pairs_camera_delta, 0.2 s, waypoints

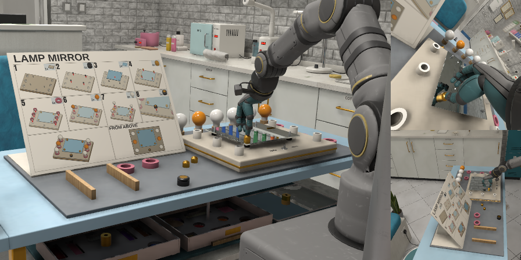R 133 -2 1312, -4 97 24, -26 -25 93, 24, tips 13 20 104, 20 57 105, 5 57 105. Base. Camera 1234, 4 -97 -24

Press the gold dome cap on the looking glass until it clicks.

position x=-1 y=-5 z=-3 rotation rx=-0.3 ry=-0.6 rz=+0.3 grip=+11 thumb thumb_x=+0 thumb_y=-6 thumb_z=+0 index index_x=+0 index_y=+8 index_z=+0 middle middle_x=+0 middle_y=+7 middle_z=+0 | base forward=+0 left=+1 turn_left=+0.0
